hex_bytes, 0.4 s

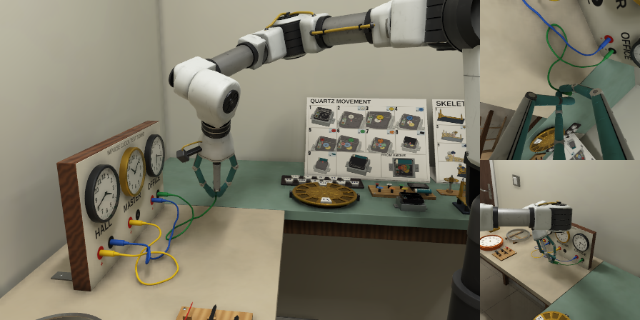R -59 335 888, -4 88 48, -9 -48 87, 14, tips 0 28 181, 7 1 198, -6 0 198. Camera 433, 0 27 96, 100 0 0

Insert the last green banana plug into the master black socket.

9187927D87D4A8939DD3A800800800800800800800800800
